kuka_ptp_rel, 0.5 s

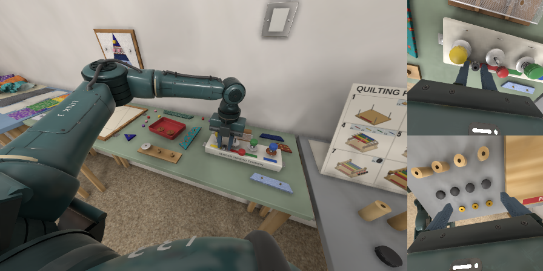R joints 25 115 -22 112 112 -86 11, 314 -475 141, 0 0 -100, 0 -100 0, 110. L joints 102 26 -102 91 101 -83 64, 482 86 53, 0 0 -100, 1 -100 0, 27. Torso joints 247. Base. Head 21 40. Camera 109 30 405, 72 27 -64, 35 -94 0

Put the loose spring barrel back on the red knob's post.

L: PTP_REL {A1 -0.24, A2 -0.02, A3 -0.12, A4 0.01, A5 -0.21, A6 0.23, A7 0.03}
L: GRIP(8.8)
